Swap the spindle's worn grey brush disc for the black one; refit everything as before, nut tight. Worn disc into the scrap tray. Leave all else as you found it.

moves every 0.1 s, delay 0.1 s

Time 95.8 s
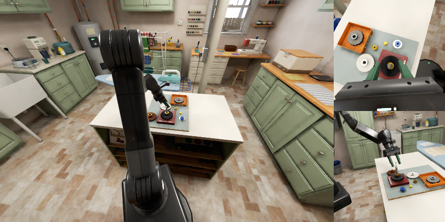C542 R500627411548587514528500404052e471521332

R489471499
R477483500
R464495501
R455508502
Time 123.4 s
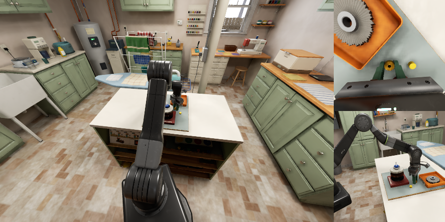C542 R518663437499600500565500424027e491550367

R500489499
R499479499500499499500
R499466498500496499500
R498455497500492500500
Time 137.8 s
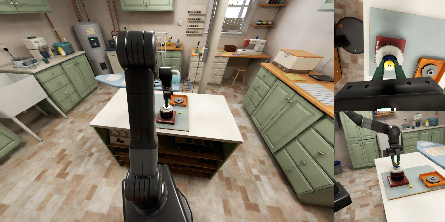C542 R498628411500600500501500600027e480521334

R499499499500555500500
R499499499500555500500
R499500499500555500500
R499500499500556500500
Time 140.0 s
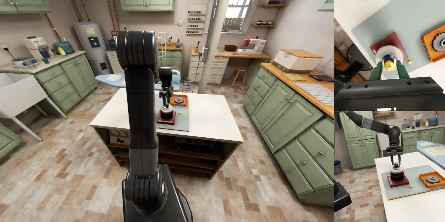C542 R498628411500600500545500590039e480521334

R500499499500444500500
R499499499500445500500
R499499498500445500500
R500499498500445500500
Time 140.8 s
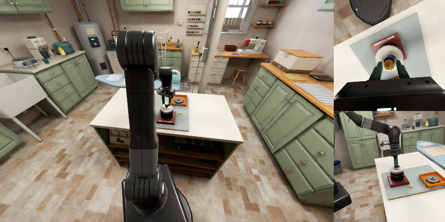C542 R498629411500600500406500535039e480521334

R500499499500445500500
R500499498500445500500
R500499498500445500500
R500499499500444500500
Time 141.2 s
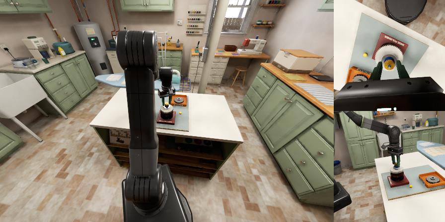C542 R498628411500600500411500454039e480521334

R500499499500444500500
R499499499500445500500
R499499498500445500500
R500499498500445500500
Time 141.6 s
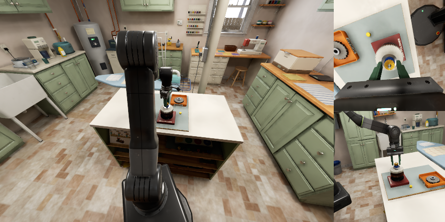C542 R498628411500600500475500403039e480521334

R500499499500445500500
R500499499501444500500
R499500499501444500500
R500499499500445500500
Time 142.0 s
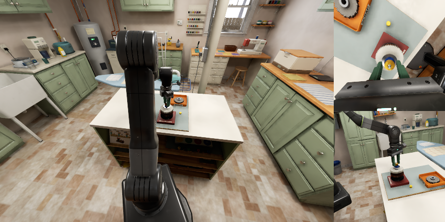C542 R498628411500600500555500417039e480521334

R500499499500445500500
R500499498500453500500
R499499498500475500500
R499499499500493500500
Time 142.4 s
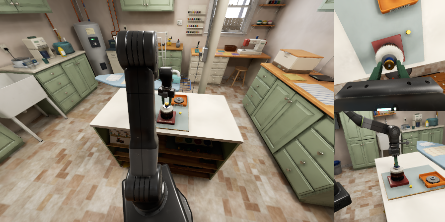C542 R498628411500600500597500474039e480521334

hold
R500500499500500500461
hold
hold
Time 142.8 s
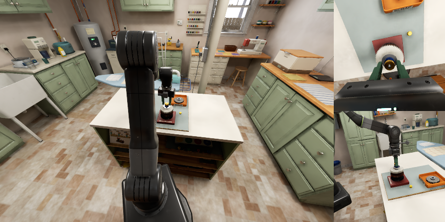C542 R498629411500600500597500476038e480521334

hold
hold
hold
R499499499501509500500
R499499499501530500500
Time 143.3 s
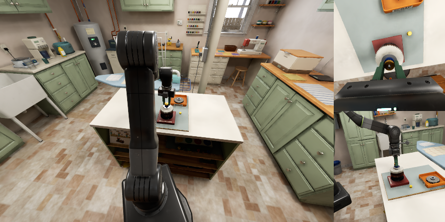C542 R498629411500600500597500475028e480521334

R499499499500547500500
R499499499500554500500
R499499499500555500500
R499499499500556500500
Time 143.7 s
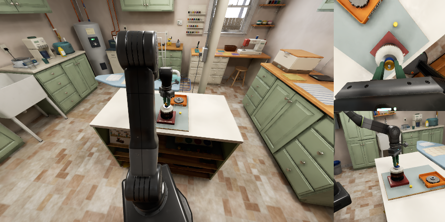C542 R498629411500600500558500419028e480521334

R499499499500556500500
R499499499500555500500
R499499499500555500500
R499499499500555500500
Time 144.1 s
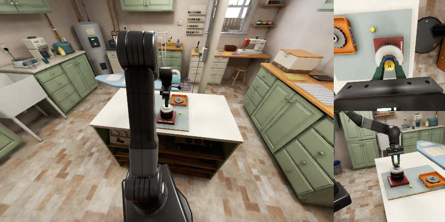C542 R498629411500600500478500402028e480521334

R499499499500555500500
R499499499500556500500
R499499499500556500500
R499499499500555500500
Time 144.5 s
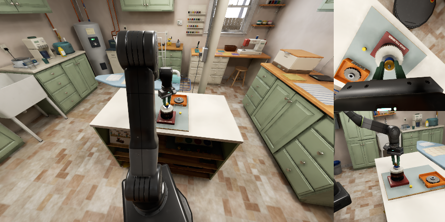C542 R498629411500600500413500451028e480521334

R499499499500555500500
R499499499500555500500
R499499499500555500500
R499499499500556500500
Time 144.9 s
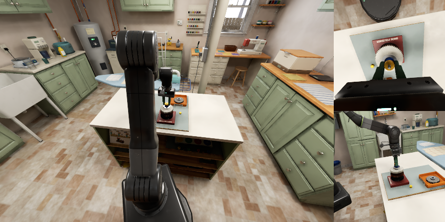C542 R498629411500600500405500531028e480521334

R499499499500556500500
R500499499500555500500
R500499499500555500500
R500499499500555500500
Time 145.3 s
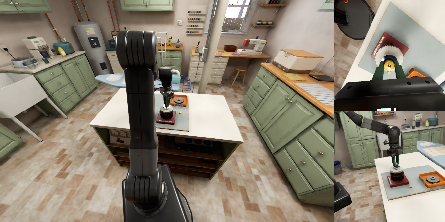C542 R498629411500600500459500591028e480521334

R500499499500556500500
R500499499500556500500
R500499499500555500500
R500499499500555500500
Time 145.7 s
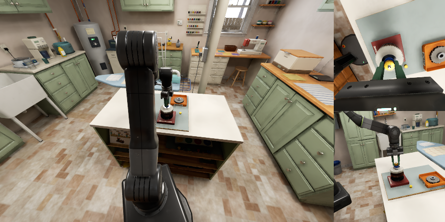C542 R498629411500600500541500591028e480521334

R500499499500555500500
R500499499500555500500
R499499499500547500500
R499499499500526500500
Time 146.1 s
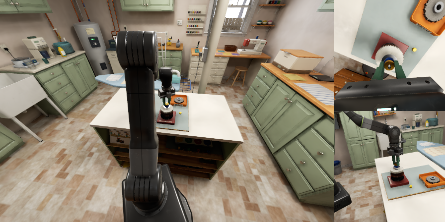C542 R498629411500600500594500533028e480521334

hold
hold
R500499498500500500511
hold
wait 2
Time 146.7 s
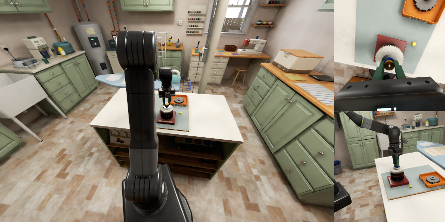C542 R498629411500600500598500519028e480521334

hold
R499499499
R499499499500498500500
R500499499500481500500
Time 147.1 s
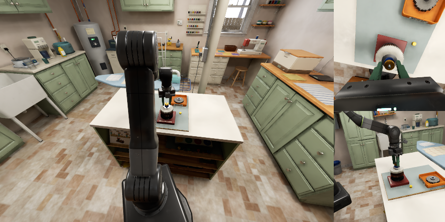C542 R498629411500600500598500520039e480521334

R500499499500459500500
R500499499500448500500
R499499499500445500500
R499499498500445500500
